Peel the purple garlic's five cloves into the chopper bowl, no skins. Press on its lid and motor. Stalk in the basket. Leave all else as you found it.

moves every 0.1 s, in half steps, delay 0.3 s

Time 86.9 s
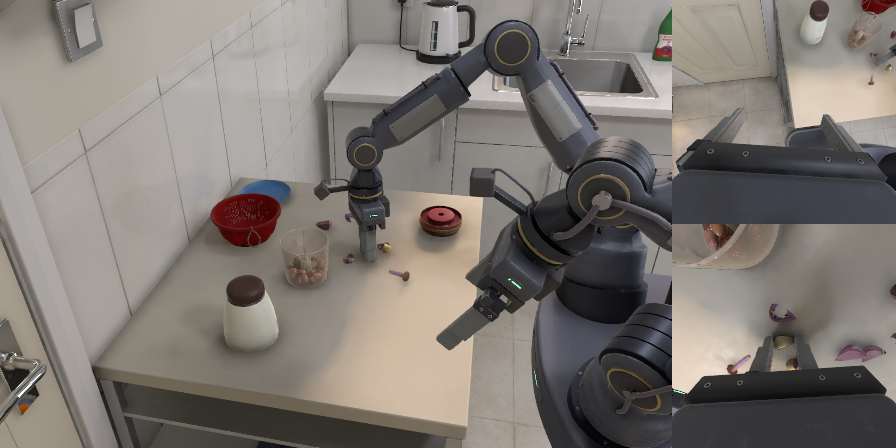C533 R504683507503600490477510597030e568582520 L526620388451584524543500590110e620590335

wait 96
R500496498
R497494496
R497492496
R497492496
R495492497
R495492495
R495490495
R495490495
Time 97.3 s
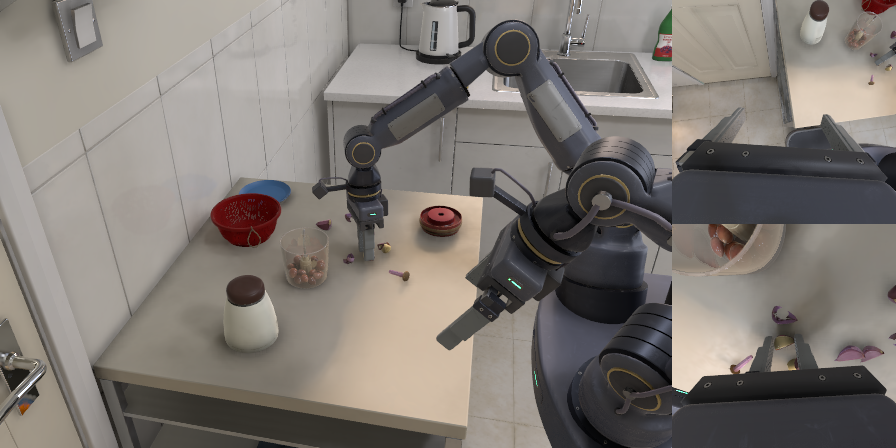C533 R503682506502600490477510597030e568582519 L526620388451584524543500590110e620590335

hold
hold
hold
hold
hold
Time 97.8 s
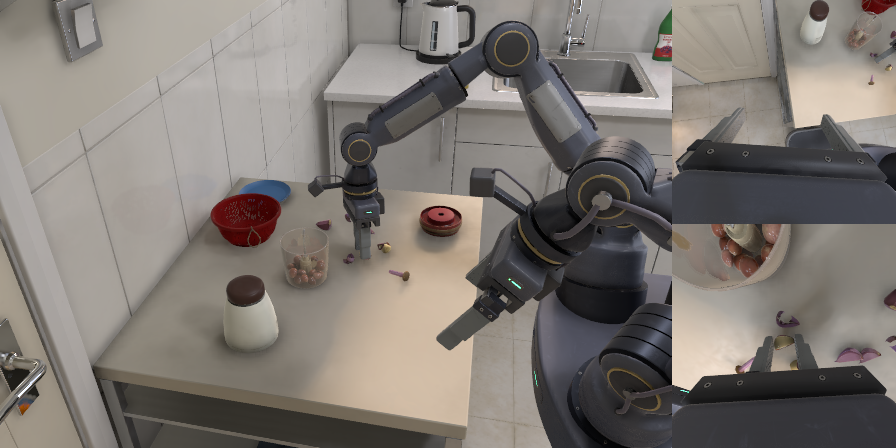C533 R501680505502600490477510597030e567582518 L526620388451584524543500590110e620590335

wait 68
R507494491503486495500
R511488480507472493500
R510486474509466492500
R510486474508466490500
R510488474508464490500
R510488476509464492500
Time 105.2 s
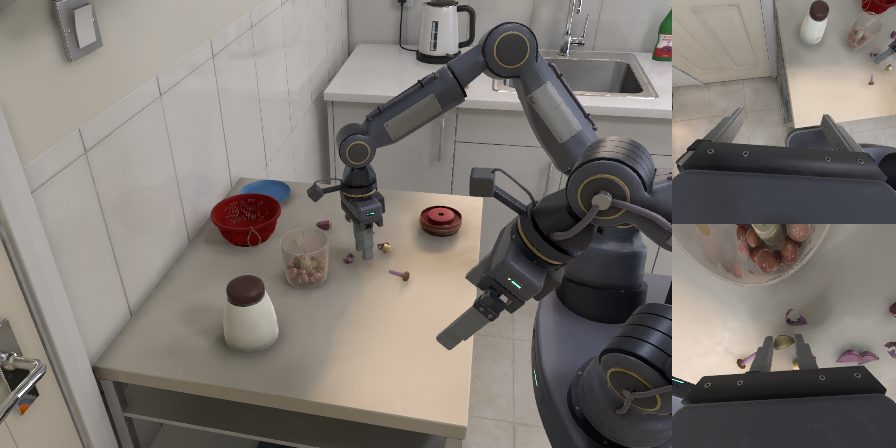C533 R502679502507600494465508593030e566582517 L526620388451584524543500590110e620590335

R512486476511464494500
R512488474511466494500
R510490474511464494500
R508490476511466494500
R508492476511466496500
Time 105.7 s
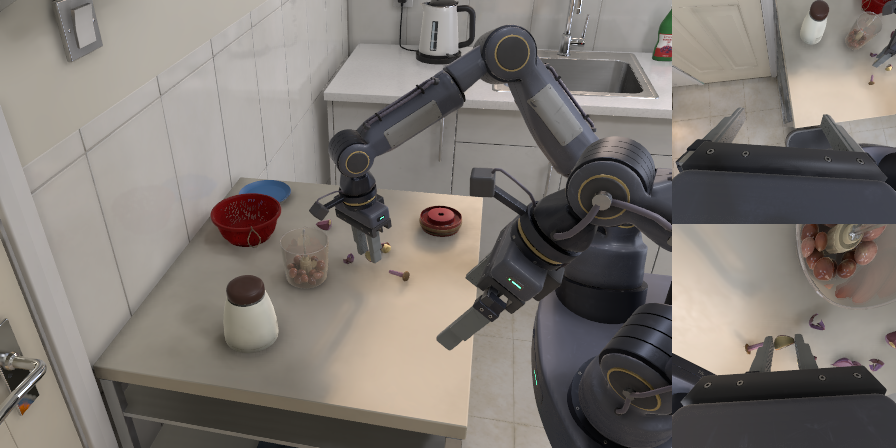C533 R505675495514599508436503577030e564582511 L526620388451584524543500590110e620590335

R508494474513466496500
R508496474517470491500
R504498475520472488500
R502500475522474488500
R504500475523474490500
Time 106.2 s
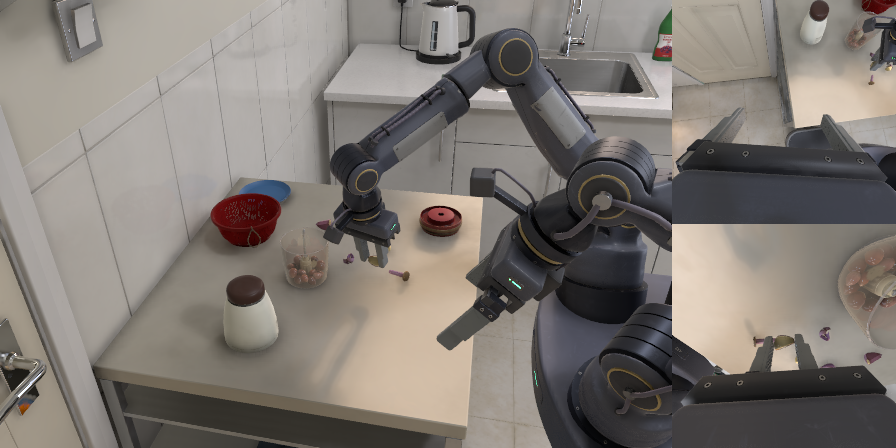C533 R507674488515596524415500553030e562582504 L526620388451584524543500590110e620590335

R504502475523474492500
R503504473525472494500
R502504475523474494500
R502504475523474494500e486518456
R502504475526474496500
